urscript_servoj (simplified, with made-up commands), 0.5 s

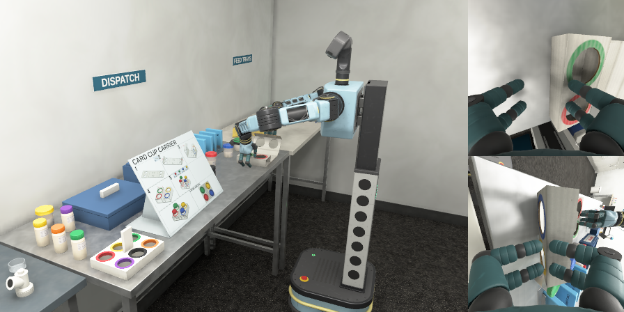R joints 63 65 -81 97 -52 56 101, 462 -168 929, 0 77 -64, 0 64 77, 7, tips 19 -12 107, 19 11 106, -19 12 106, -19 -11 106. L joints 85 49 -106 101 -80 53 -45, 463 127 880, 0 -40 -92, -1 -92 40, 60, tips 19 38 120, 19 -38 120, -19 -38 120, -19 38 120. Torso joints 721. Base. Camera -180 1818 1530, 37 -87 -32, -92 -40 0
right: servoj([1.0968, 1.1323, -1.4069, 1.6877, -0.9110, 0.9835, 1.7552])
right: rq_move(239)
right: set_thumb([0.019, -0.012, 0.107])
right: set_index([0.019, 0.011, 0.106])
right: set_middle([-0.019, 0.012, 0.106])
right: set_ring([-0.019, -0.011, 0.106])
left: servoj([1.4836, 0.8639, -1.8517, 1.7620, -1.3986, 0.9291, -0.7923])
left: rq_move(119)
left: set_thumb([0.019, 0.038, 0.120])
left: set_index([0.019, -0.038, 0.120])
left: set_middle([-0.019, -0.038, 0.120])
left: set_ring([-0.019, 0.038, 0.120])
set_torso([0.721])
set_base([0.000, 0.000, 0.0000])

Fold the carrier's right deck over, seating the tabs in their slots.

right: servoj([1.1869, 1.0694, -1.4578, 1.7587, -1.0829, 0.9576, 1.9802])
right: rq_move(255)
right: set_thumb([0.019, -0.010, 0.109])
right: set_index([0.019, 0.010, 0.109])
right: set_middle([-0.019, 0.010, 0.109])
right: set_ring([-0.019, -0.010, 0.109])
left: servoj([1.4816, 0.8421, -1.8627, 1.7478, -1.4121, 0.9374, -0.7779])
left: set_thumb([0.019, 0.038, 0.121])
left: set_ring([-0.019, 0.035, 0.120])
set_base([0.000, 0.000, -0.0001])
